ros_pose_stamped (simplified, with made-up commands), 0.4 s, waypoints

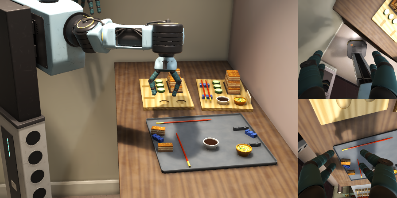R 342 -308 118, -18 -17 -97, 68 -73 0, 59, tips 19 -38 131, 19 38 131, -19 37 131, -19 -37 131. L 349 218 336, 0 0 -100, 0 -100 0, 112, tips 19 66 131, 19 -66 131, -19 -66 131, -19 66 131. Base. Camera -676 -1403 789, 59 69 -43, 76 -65 2
right_pose: {position: {x: 0.3418, y: -0.3083, z: 0.1182}, orientation: {x: 0.923, y: 0.364, z: -0.117, w: 0.048}}
right_gripper: {position: 0.0595}
right_thumb: {thumb_x: 0.0186, thumb_y: -0.0379, thumb_z: 0.1309}
right_index: {index_x: 0.0186, index_y: 0.0377, index_z: 0.1313}
right_middle: {middle_x: -0.0186, middle_y: 0.0373, middle_z: 0.1308}
right_ring: {ring_x: -0.0186, ring_y: -0.0373, ring_z: 0.1309}
left_pose: {position: {x: 0.3486, y: 0.2182, z: 0.3355}, orientation: {x: 1.000, y: 0.001, z: -0.001, w: 0.001}}
left_gripper: {position: 0.1117}
left_thumb: {thumb_x: 0.0186, thumb_y: 0.0661, thumb_z: 0.1310}
left_index: {index_x: 0.0186, index_y: -0.0661, index_z: 0.1310}
left_middle: {middle_x: -0.0186, middle_y: -0.0661, middle_z: 0.1310}
left_ring: {ring_x: -0.0186, ring_y: 0.0662, ring_z: 0.1310}
base: {forward: 0.0000, left: 0.0000, turn_left: 0.000}

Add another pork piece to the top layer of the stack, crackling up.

right_pose: {position: {x: 0.2323, y: -0.3948, z: 0.0615}, orientation: {x: 0.930, y: 0.323, z: -0.165, w: 0.055}}
right_gripper: {position: 0.0593}
right_thumb: {thumb_x: 0.0186, thumb_y: -0.0382, thumb_z: 0.1309}
right_index: {index_x: 0.0186, index_y: 0.0374, index_z: 0.1312}
right_middle: {middle_x: -0.0186, middle_y: 0.0375, middle_z: 0.1308}
right_ring: {ring_x: -0.0186, ring_y: -0.0370, ring_z: 0.1310}
left_pose: {position: {x: 0.3484, y: 0.2179, z: 0.3356}, orientation: {x: 1.000, y: 0.001, z: 0.000, w: 0.000}}
base: {forward: 0.0000, left: 0.0001, turn_left: 0.000}
